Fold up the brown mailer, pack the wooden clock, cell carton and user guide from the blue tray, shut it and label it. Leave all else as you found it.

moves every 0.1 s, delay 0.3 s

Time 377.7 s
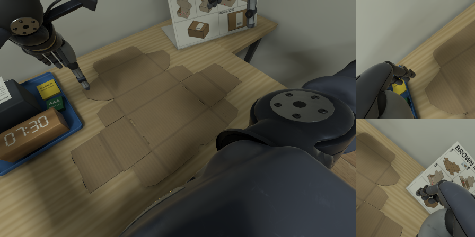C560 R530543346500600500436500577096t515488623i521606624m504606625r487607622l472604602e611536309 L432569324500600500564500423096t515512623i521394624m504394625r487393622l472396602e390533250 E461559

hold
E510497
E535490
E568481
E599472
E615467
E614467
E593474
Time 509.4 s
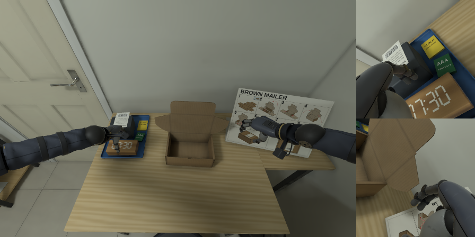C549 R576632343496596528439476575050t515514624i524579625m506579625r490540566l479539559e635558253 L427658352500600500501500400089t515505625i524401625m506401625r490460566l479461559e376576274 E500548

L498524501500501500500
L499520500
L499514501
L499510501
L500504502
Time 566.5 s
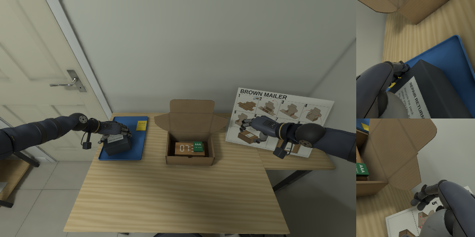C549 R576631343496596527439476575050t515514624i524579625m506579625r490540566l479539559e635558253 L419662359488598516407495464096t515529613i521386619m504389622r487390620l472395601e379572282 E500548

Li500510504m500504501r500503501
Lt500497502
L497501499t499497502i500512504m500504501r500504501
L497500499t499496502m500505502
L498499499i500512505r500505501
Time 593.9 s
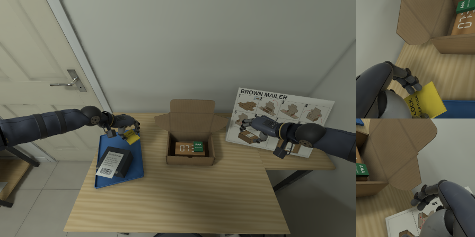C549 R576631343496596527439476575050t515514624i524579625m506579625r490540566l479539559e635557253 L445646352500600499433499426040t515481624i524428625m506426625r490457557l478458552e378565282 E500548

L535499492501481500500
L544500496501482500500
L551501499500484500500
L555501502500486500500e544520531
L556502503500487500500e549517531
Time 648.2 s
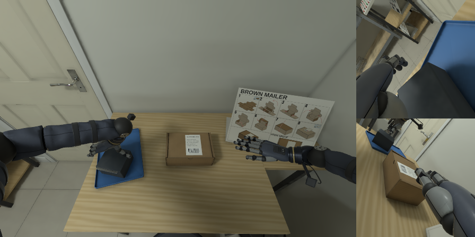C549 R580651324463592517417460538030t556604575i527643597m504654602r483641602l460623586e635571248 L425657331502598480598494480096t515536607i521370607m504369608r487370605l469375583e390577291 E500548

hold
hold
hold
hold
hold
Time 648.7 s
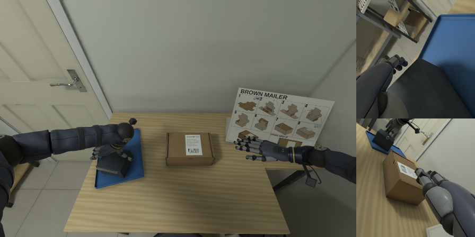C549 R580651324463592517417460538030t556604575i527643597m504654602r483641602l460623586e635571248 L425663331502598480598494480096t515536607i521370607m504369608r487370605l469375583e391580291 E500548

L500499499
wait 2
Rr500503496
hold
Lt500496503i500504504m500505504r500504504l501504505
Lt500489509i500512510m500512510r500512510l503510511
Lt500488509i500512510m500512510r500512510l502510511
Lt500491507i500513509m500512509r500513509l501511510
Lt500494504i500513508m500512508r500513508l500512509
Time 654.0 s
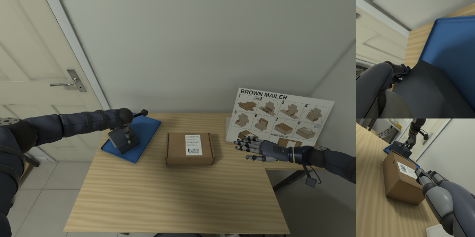C549 R580651324463592517417460538030t556604575i527643597m504654602r483642602l460623586e635571248 L426661365488598484555494417096t519523619i520388621m504392625r487393621l472399604e397574298 E500548

L502499504500521499500
L501499503500515500500
Lt488459505i502532507r501509502
hold
Lt490459506
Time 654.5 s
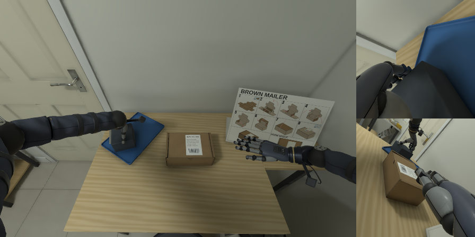C549 R580651324463592517417460538030t556604575i527643597m504654602r483642602l460623586e635571248 L426661367483598490524494403096t512523618i521388622m505392625r488392621l472399604e393572295 E500548

hold
L501501498
L500503497499502500500t491459506i501531507m501515501r500509502
L499504494499496500500e501499501
L498503490499489500500t493459506
L496503488499484500500
L495503487499481500500t502461507m499517502r498512503
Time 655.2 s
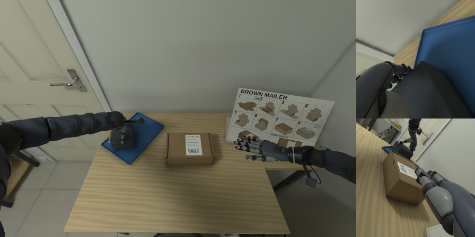C549 R580651324463592517417460538030t556604575i527643597m504654602r483642601l460623586e635571248 L426661367483598490524494403096t512523618i522389622m505392625r488392621l472399604e393572296 E500548

L493503487498479501500t508461507i497531507m497518502r497514504
L493503488497477501500t514462508i496531507r496515504
R499500500 L493503491498476500500t518462508i495531507r495515504e510503507
R500500500 L495503493498476500500t521462508m496518502
L496503494498475500500t524462508i495531507r495515504
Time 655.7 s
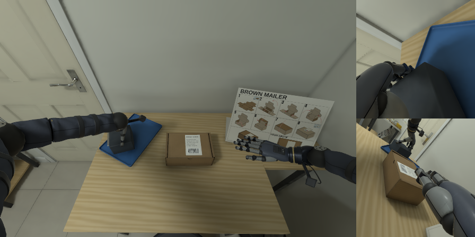C549 R580651324463591517417460538030t556604575i527643597m504654602r483642601l460623586e635571248 L425661363487598487549495413096t500521617i526389622m508390624r491388620l472399604e394575296 E500548

L497503495498476500500t524461507i495531507
L497504496498483501500t524461507
hold
L498504498499493501500t521460506m497516501r496512503
hold
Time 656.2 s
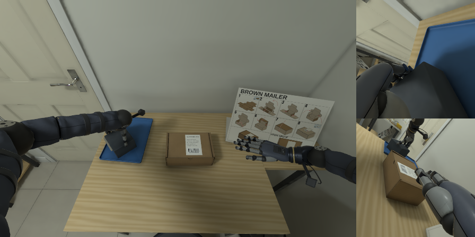C549 R580651324463591517417460538030t556604575i527643597m504654602r483642601l460623586e635571248 L424661361493598483575494434096t509522618i523388622m505391625r488391621l472399604e398576298 E500548

R496500500 Lt522460505i496532507
R478501496499502499500
R458502491498505498500
R447502489498506497500
R447502489498505497500
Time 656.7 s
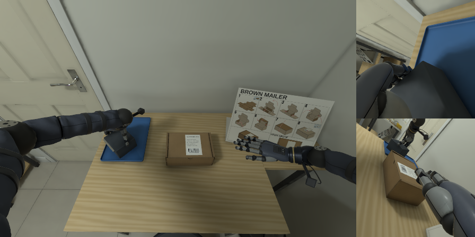C549 R578651324464592517417460539030t556604575i527643597m504654602r483642601l460623586e635571248 L423661360493598481575493435096t513522619i521388621m504391625r487391621l472399604e398576298 E500548

R451501490498505498500
R454501491498505498500
R458501492498505498500
R462500493499504499500
R466501493499503498500
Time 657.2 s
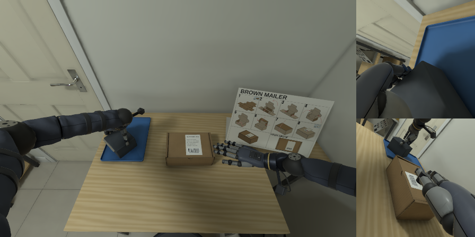C549 R552652318470594516420466549030t556604575i527643597m504654602r483642601l460623586e633572255 L423661360493598481575493435096t514522619i521388621m504391625r487391621l472399604e398576298 E500548

R464502492498504498500e480493543
R457503491497505497500
R451504489497505497500e466509546
R448503490498505496500e461515544
R447504491498506496500r499503496e455519542
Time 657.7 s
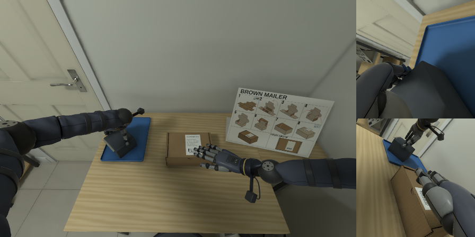C549 R532653313474595516423470556030t556604575i527643597m504654602r483642601l460623586e623567279 L423661360493598481575493435096t514522619i521388621m504391625r486391621l472399604e398576298 E500548

R447506495497506497500e449520539
R447509502497506497500e443519535 Li497532507m498516501r499512503
R448513508498507497500e441519530
R449515512498507497500e441518523
R450516515497507497500e442517516
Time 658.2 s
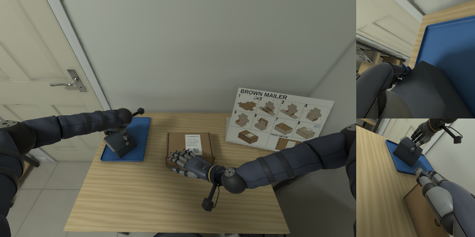C549 R504655309481597513427477565030t556604575i527643597m504654602r482642601l460623586e598576300 L423661360493598481576492435096t515522619i520388621m504391625r486392621l472399604e398576298 E500548

R451516516497507496500e444515511
R451516516498507496500e449523502
R451517516498507497500e451525496
R453519515498507497500e450519494
R462522513498505498500e456515492
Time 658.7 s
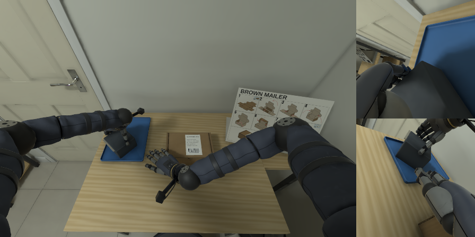C549 R477664315490599510435486575030t556604575i527643597m504654602r482642601l460623586e567586308 L423661360493598481575492435096t515522619i520388621m503391625r486392621l472399604e398576298 E500548

R478527508499503499500e472518489 Lt518461505r499512503
R492529504e489524485 L499504501
R499525502e499526483 L499503501
R501519502e502522485 L499502501
R501516501e502517488 L499500500
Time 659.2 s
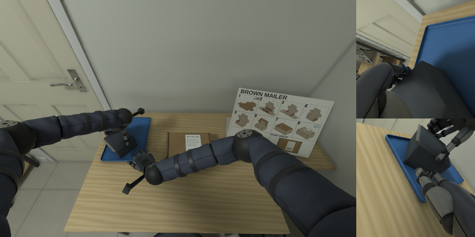C549 R459676321495600507442492581030t556604575i527643597m504654602r482642601l460623586e549597303 L424661360493598481575492435096t515522619i520388621m503392625r486392621l472399604e398576299 E500548

R501512501e501512491
Rr500502497e501506495 Lt514462505i499531507
Rm501499501r500502497 L500500502
R501503500 Lt510462505m500515501
hold
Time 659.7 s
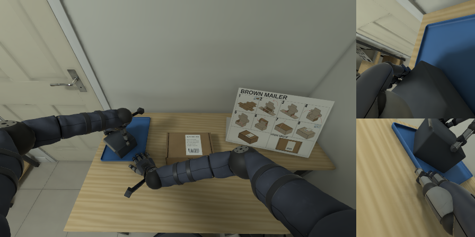C549 R458684321495600508442491581030t556604575i526643597m504654601r482643600l460623586e549605297 L423661360494598480576492436096t519522619i519389621m503392625r486393622l472399604e398576298 E500548

R501503500m501498502r500502496 L501500503502498502500t508462505i500531507
R501505501r500503496 L504500506502506502500
R501506500r500503495 L506500508502513502500t506463505r500510502
R501505500i501500500m501497503r500502495 L508500509502517502500t502463505i502532507r501509502
Rm502497504r501502495 L508501509502518502500t496463506m502514501r502508502
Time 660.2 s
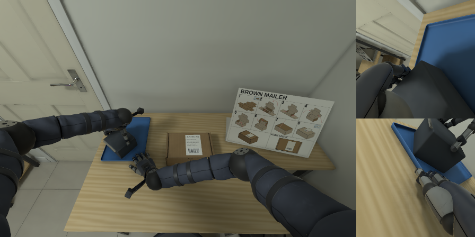C549 R458684321494599508443490581030t556604575i526643597m504654600r482644599l460623586e549605297 L423661360493598480574492434096t520522619i518388621m502392625r485394622l472399604e397575298 E500548

Rm503497504r500502495 L508501507502519502500t491463506
Ri501499502r500500501 L507501506503520503500t487463506i503533508e497494500
Rm503495506r500500502 L504501506503521503500t484463506i504532507m503514501r502506501
Ri501498503m503495506r500498504 L502501506503521502500t481463506r503506501
Ri501499502m503494507 L500502506503521502500t478463506
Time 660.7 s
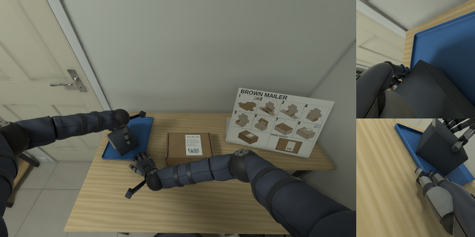C549 R458685321494599509443489581031t556604575i526645595m503655599r483646594l460623586e549606296 L426661363490598482553490416096t528522619i517389621m502393625r485396623l472399604e395574297 E500548

L498502507503522502500t476462506i504531507m503513501r503505501
Ri501497503m503494507 L497501508503523501500t475461506i504530507
L496501508503524501500
Rm503494507 L496501509503524501500t476459505i504529506m503512500
L496501509502523501500t477459505r502505501
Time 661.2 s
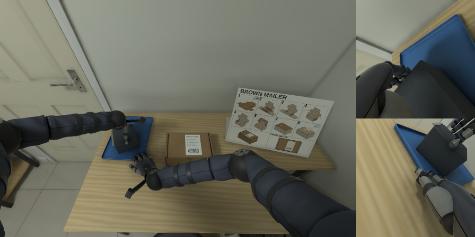C549 R458684322493599509443489581031t556604575i527645595m504655600r482645597l460623586e549606297 L428661366483598488518492402096t527524618i519390622m503395626r487397623l472399604e392571295 E500548

Ri501497503 L496501510502523500500e496493499
Ri501498501m503496505 L497501509502520500500t478459505i503528506r502507501
Ri501497502m503496504
Ri501498500
Ri501497501m503496504 Lt482459505r501509502
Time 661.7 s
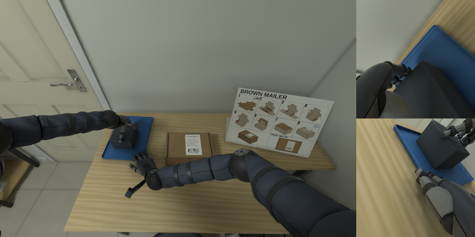C549 R458684322493599509443488582030t556604575i527644597m504653602r482645597l460623586e549606297 L427661370480598496483492402096t518523619i521391622m505394625r488394622l472399604e390568295 E500548

Ri501499499
Ri501500499 L499501503501508500500
Ri501502497m503496503 L499501505501516500500
Rm503496503 L499501507501521499500
Ri500500501m503496503 L499501508500523499500
